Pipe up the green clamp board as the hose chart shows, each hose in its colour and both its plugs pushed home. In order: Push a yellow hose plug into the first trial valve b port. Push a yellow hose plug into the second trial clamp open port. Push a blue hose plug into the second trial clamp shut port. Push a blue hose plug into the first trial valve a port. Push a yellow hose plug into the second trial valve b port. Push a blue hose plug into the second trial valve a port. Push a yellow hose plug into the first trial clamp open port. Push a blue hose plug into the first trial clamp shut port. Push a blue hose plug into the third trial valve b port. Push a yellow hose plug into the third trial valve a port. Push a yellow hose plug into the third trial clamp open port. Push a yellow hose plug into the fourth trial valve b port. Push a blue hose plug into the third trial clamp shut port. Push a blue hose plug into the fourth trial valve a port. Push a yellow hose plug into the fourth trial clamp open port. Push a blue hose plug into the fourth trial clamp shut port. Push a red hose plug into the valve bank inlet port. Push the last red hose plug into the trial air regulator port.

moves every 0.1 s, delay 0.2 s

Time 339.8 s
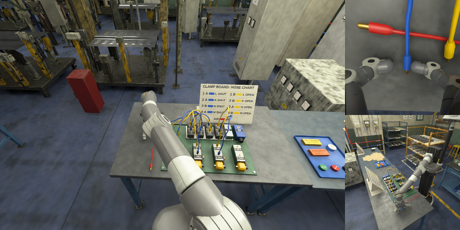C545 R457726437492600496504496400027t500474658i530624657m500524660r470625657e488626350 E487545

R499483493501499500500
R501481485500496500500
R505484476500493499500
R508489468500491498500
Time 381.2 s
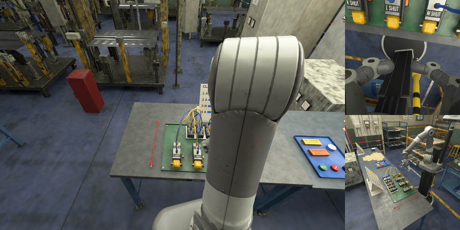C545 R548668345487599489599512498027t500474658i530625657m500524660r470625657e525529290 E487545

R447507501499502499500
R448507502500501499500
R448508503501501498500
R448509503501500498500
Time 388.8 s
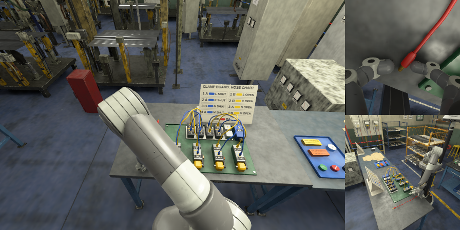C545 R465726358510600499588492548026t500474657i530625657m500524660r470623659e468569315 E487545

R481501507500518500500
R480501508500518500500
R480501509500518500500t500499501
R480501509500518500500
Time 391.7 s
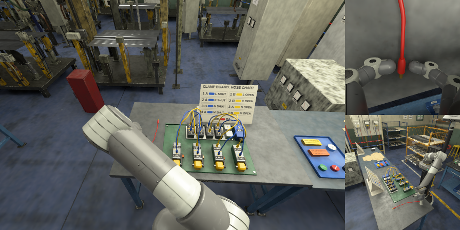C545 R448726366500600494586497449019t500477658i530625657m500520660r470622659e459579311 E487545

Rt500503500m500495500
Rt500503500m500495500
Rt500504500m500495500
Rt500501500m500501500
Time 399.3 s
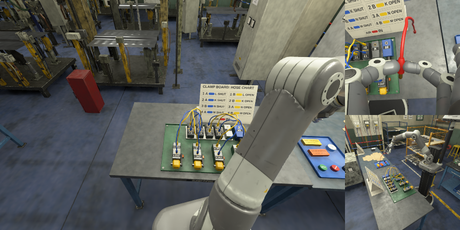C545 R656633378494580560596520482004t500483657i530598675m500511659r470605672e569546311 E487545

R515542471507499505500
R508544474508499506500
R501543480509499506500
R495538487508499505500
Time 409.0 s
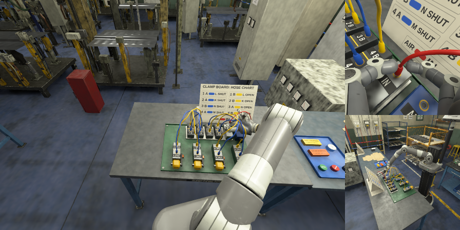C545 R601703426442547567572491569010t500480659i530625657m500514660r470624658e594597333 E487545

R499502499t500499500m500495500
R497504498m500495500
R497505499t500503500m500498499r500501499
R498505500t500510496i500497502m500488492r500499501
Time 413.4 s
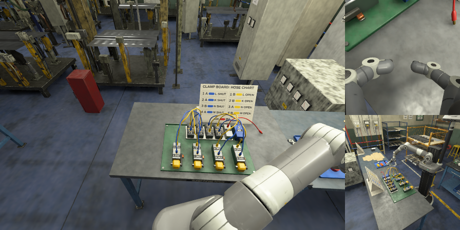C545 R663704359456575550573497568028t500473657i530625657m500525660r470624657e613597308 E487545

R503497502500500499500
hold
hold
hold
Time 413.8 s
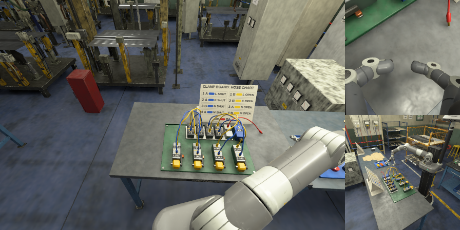C545 R668700362456577547570497571028t500473657i530625657m500525660r470624657e614599309 E487545

R500500501
R499500501 B500500499
B500500498
R499500501500499500500 B500500497
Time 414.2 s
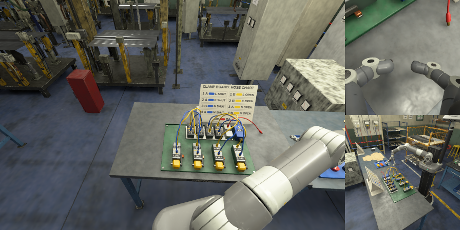C545 R667700362456577547570497571028t500473657i530625657m500525660r470624657e614599309 E487545

R499500502 B500500495
R498500502 B500500494
R497500503 B500500494
R495500505500499500500 B500500494
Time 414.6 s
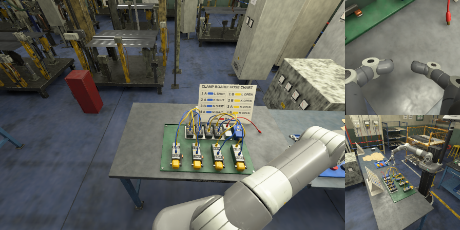C545 R667700362456577547570497572028t500473657i530625657m500525660r470624657e614599309 E487545

R494500506500498500500 B500500492
R494499506 B500500491
R494499506500499500500 B500500490
R493499508500498500500 B500500490
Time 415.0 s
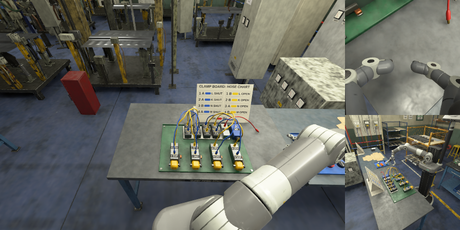C545 R665701364455577546568497573028t500473657i530625657m500525660r470624657e613599310 E487545

R492500509500498500500 B500500489
R491500510500498500500 B500500488
R491500509500498500500 B500500487
R490500510500497500500 B500500486
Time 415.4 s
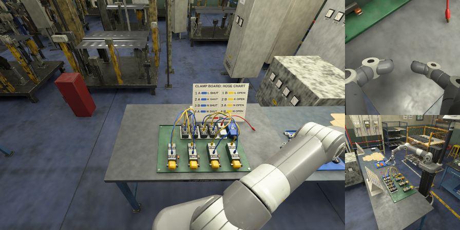C545 R661700368454577544566497575028t500473657i530625657m500525660r470624657e611598313 E487545

R489500511500497500500 B500500486
R488499511500498500500 B500500485
R488499512500498500500 B500500484
R487500513500497500500 B500500483
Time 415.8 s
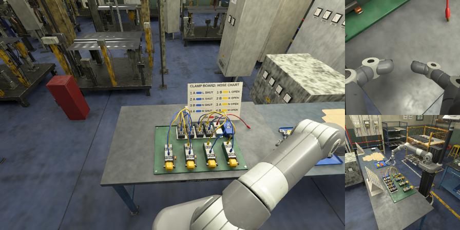C545 R656700373452577543563497577028t500473657i530625657m500525660r470624657e609597316 E487545

R486501513500496500500 B500500483
R485500513500496500500e492500511 B500500482
R484499514500497500500 B500500481
R483500514500497500500 B499500481
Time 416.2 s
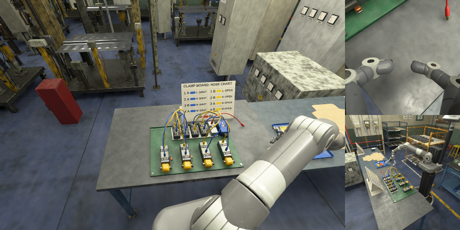C545 R650700379450577540559497581028t500473657i530625657m500525660r470624657e606597320 E487545

R483500514500496500500 B499500480
R482500514500496500500 B500500479
R482499515500496500500 B500500479
R480500516500496500500 B500500479
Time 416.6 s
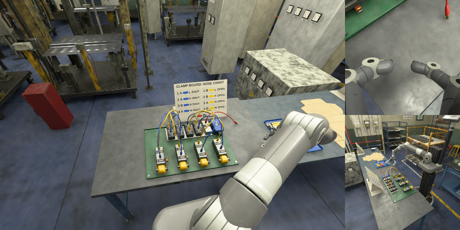C545 R643700385448577537555497584028t500473657i530625657m500525660r470624657e602596324 E487545

R479499515500496500500 B500500478
R479499514500496500500 B500500478
R478500515500495500500 B500500477
R477500515500495500500 B500500477
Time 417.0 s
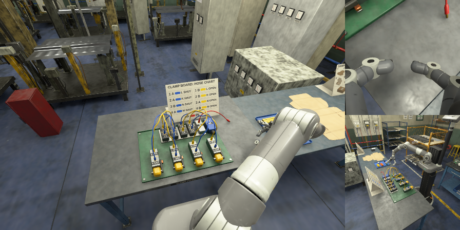C545 R634700392446577534549497587028t500473657i530625657m500525660r470624657e598595328 E487545

R477500515500496500500 B500500477
R476500515500496500500 B500500476
R476500514500495500500 B500500476
R476500514500495501500 B500500476
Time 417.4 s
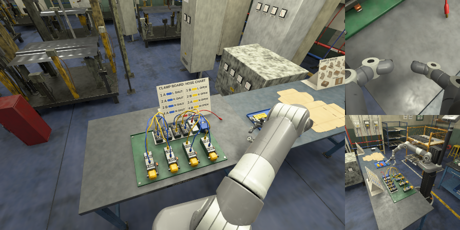C545 R624700399443577530543497590028t500473657i530625657m500525660r470624657e594594332 E487545

R474500514500495501500 B500500476
R474500513500495500500 B500500475
R474499513500496500500 B500500475
R473499512500496500500e484496510 B499500475
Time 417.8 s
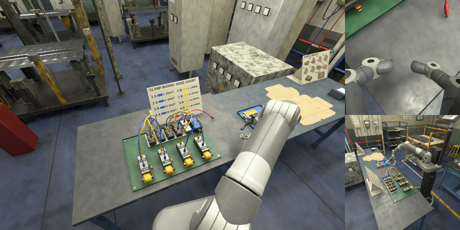C545 R613701405441576526536497593028t500473657i530625657m500525660r470624657e589593335 E487545

R472500512500495500500 B499500475
R472500512500495500500 B500500475
R473500511500495500500 B500500475
R472500511500495500500 B500500475
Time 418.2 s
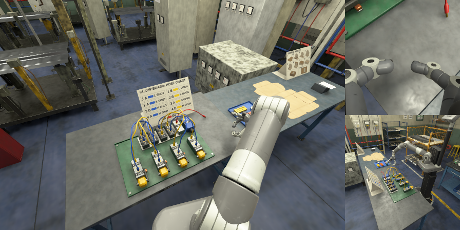C545 R601700410439576521530497595028t500473657i530625657m500525660r470624657e583592340 E487545

R471499510500495500500 B500500475
R471499510500495500500 B500500476
R471500509500495500500 B500500476
R471500508500495500500 B500500476
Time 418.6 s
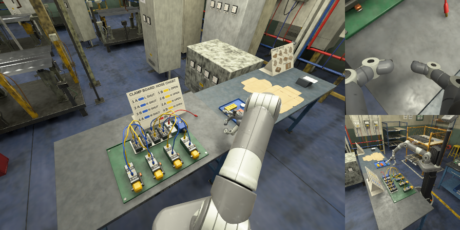C545 R588700415438577517522497597028t500473657i530625657m500525660r470624657e577591343 E487545

R472500508500495500500 B500500476
R472500507500495500500 B500500476
R472500507500495500500 B500500476
R472499506500495500500 B500500477
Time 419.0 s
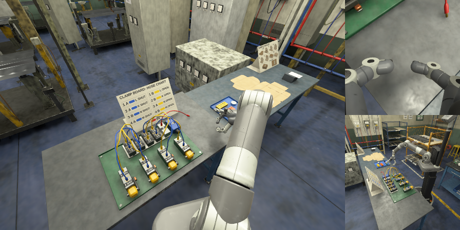C545 R575700418437577512514497599028t500473657i530625657m500525660r470624657e571590346 E487545

R472499506500495500500 B500500477
R472500505500496500500e484498506 B500500477
R473500504500496500500e485499506 B500500478
R473500504500495500500e487498503 B500500479
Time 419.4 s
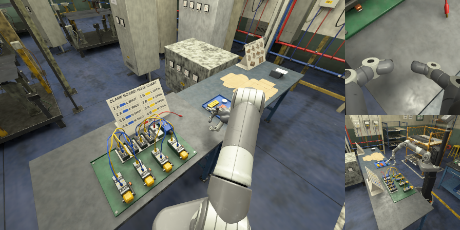C545 R564700421436577507508497600028t500473657i530625657m500525660r470624657e566589348 E487545

R473500503500495500500e486499504 B500500479
R474500503500496500500 B500500479
R475500502500496500500 B500500480
R475499502500496500500 B499500481
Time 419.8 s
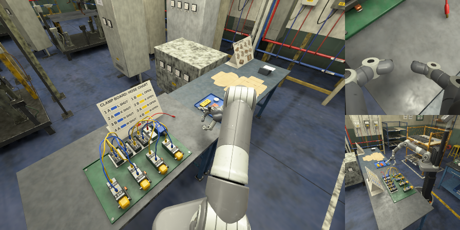C545 R551700422436577503500497600028t500473657i530625657m500525660r470624657e559588350 E487545

R476499502500496500500 B499500482
R476500501500496500500 B500500482
R477500501500496500500 B500500482
R479500501500497500500 B500500483
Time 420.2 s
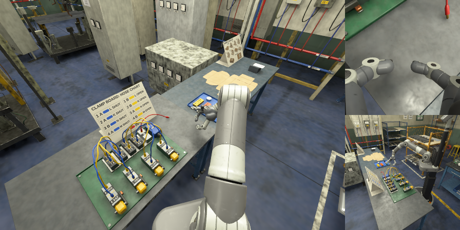C545 R542700423436577499495497600028t500473657i530625657m500525660r470624657e554588351 E487545

R479499500500497500500 B500500484
R479500499500497500500 B500500485
R480500499500496500500 B500500485
R482500499500496500500 B500500486
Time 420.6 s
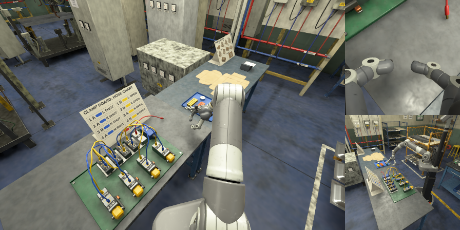C545 R531700423436577495489497599028t500473657i530625657m500525660r470624657e549587352 E487545

R483500499500497500500 B500500487
R483500499500498501500 B500500488
R483499499500498500500 B500500489
R485500499500497500500 B500500490
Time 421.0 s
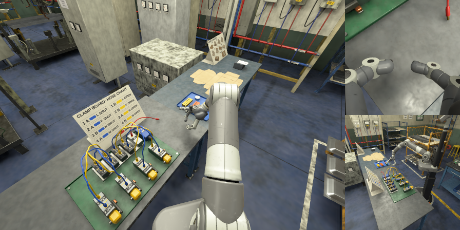C545 R523700423436576492485497599028t500473657i530625657m500525660r470624657e546587353 E487545

R486500499 B500500490
R488500499500498500500 B500500491
R489499499500498500500 B500500492
R489500498500498500500 B500500493
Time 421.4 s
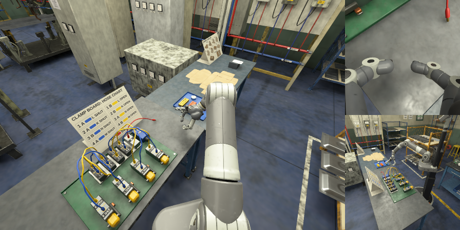C545 R517700422436576490481497598028t500473657i530625657m500525660r470624657e543587353 E487545

R490500498 B500500494
R492500499500499500500e492500501 B500500495
R493499499500498500500 B500500496
R493500499 B500500497
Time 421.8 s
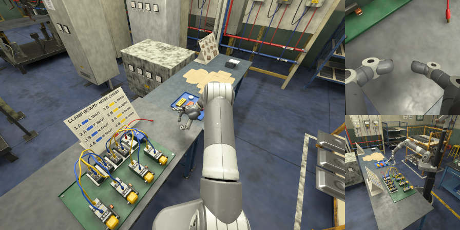C545 R512700422437576489479497598028t500473657i530625657m500525660r470624657e540587353 E487545

R495500500
R496500500 B500500499
R496500499500499500500
R497500497 B501500500
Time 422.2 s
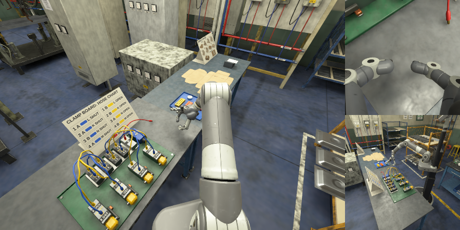C545 R510700421437577488477497597028t500473657i530625657m500525660r470624657e538587353 E487545

R498500496 B503500500
R500500495 B505500500
R501500494 B507500500
R502500492 B508500500
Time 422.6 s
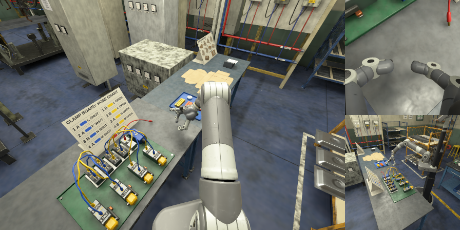C545 R509700420437577487477497597028t500473657i530625657m500525660r470624657e538586353 E487545

R502500491 B509500501
R502500489 B511500501
R503499488 B513500500
R504500487 B514500500
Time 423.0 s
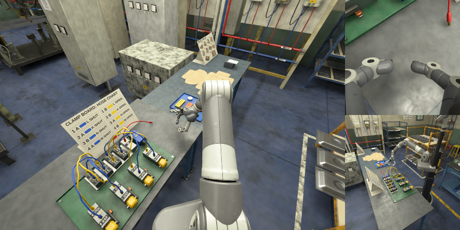C545 R510700416437576488477497597028t500473657i530625657m500525660r470624657e539582352 E487545

R504500486 B514500500
R503500485 B515500500
R503500484 B516500500
R504500485 B516500500
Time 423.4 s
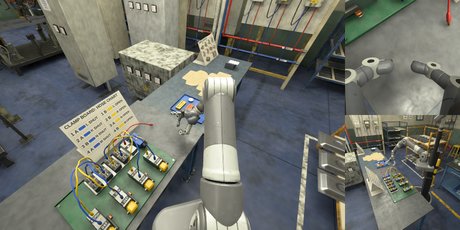C545 R511700410437577488477497597028t500473657i530625657m500525660r470624657e540578350 E487545

R504500484 B516500500
R504499484 B516500500
R503500485 B515500500
R503501485 B515500500
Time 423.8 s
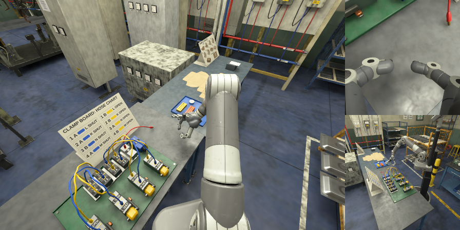C545 R513700403437577488477497597028t500473657i530625657m500525660r470624657e541574347 E487545

R503499485 B514500500
R503499487 B513500500
R503500488 B512500500
R503500489 B512500500
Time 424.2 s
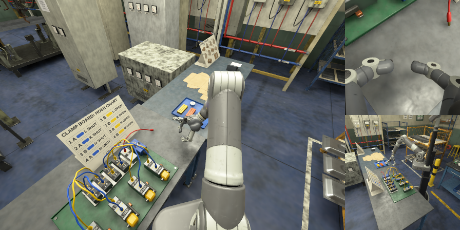C545 R514700396437577488477497597028t500473657i530625657m500525660r470624657e542571345 E487545

R502500490 B510500500
R501500493 B508500500
R501500493 B506500500
R501499495 B505500500
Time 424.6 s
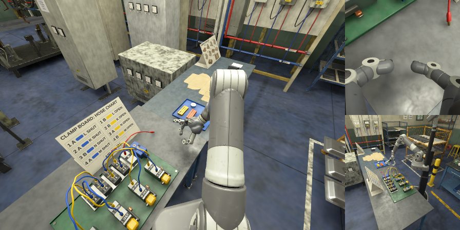C545 R515700392437577487477497597028t500473657i530625657m500525660r470624657e543569343 E487545

R501500498
R501500499
hold
hold
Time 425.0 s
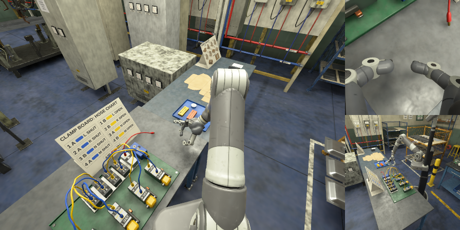C545 R516701391437577487477497597028t500473657i530625657m500525660r470624657e543568343 E487545

hold
E502500
E517502
E545506
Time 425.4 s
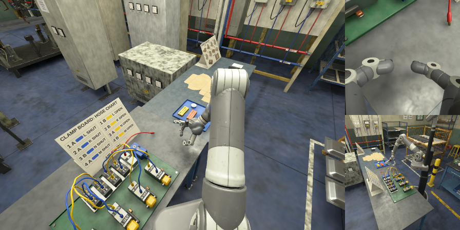C545 R516700391437577487477497597028t500473657i530625657m500525660r470624657e544568343 E487545

E579510
E609513
E627515
E631516
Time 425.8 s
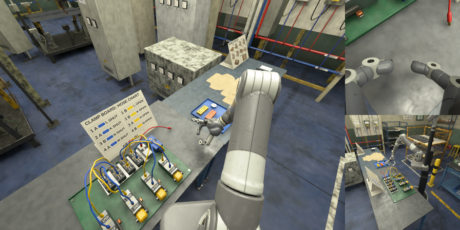C547 R561700380436577505505497600028t500473657i530625657m500525660r470624657e574567326 E503547

E619515
E594512
E558507
hold
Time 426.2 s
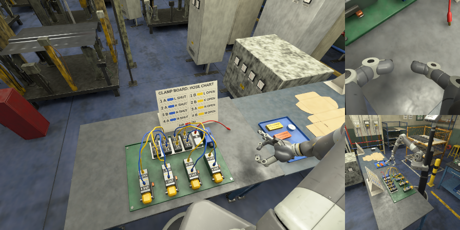C551 R631698328447577537555497584028t500473657i530625657m500525660r470624657e615566275 E534551

hold
hold
hold
hold
